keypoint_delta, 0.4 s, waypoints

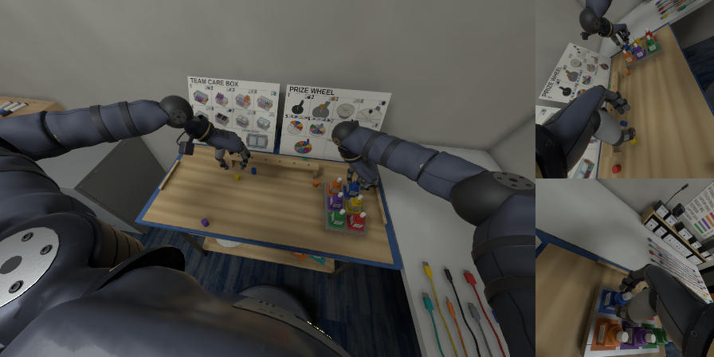R 323 524 379, 0 100 0, 90 0 -43, 29, tips 15 25 124, 23 69 125, 6 69 125, -10 40 61, -22 40 56. L -109 433 385, 0 100 0, -98 0 -21, 34, tips 14 -22 125, 24 -72 126, 6 -72 125, -10 -40 66, -22 -39 60. Base. Head 23 53. Camera 624, 0 79 61, 100 0 0

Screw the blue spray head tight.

R501500500496500453502501546t500499501i500500500m500500500r500500503l501499503 L500500500503501501495501499t500499500m500501500r500500500l500499499 B500500500
